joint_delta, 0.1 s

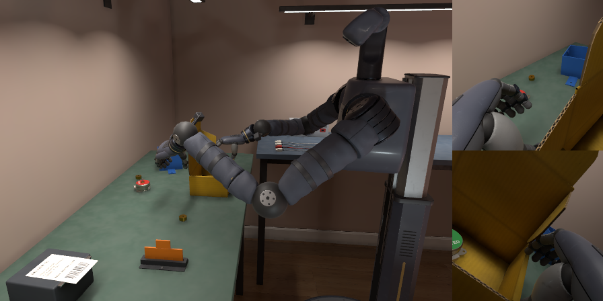R joints 39 51 -54 119 14 -54 57, 568 -167 71, 40 13 -91, 89 19 41, 67, tips 14 6 125, 21 90 126, 4 86 125, -12 86 122, -28 89 109. L joints 47 20 -24 83 56 -70 19, 660 93 136, -3 -54 -84, -96 25 -12, 54, tips 15 -13 124, 21 -81 125, 4 -81 125, -13 -82 121, -27 -84 109. Torso joints 686. Base. Camera 244 1116 501, 22 -93 -28, -97 -23 0

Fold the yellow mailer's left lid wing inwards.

R505493491485516490491481t501518498i499490500m500496500r500500500l501500500 L466513500570487488539501t500500500i500500500m500500500r500499500l500499500 B500500500
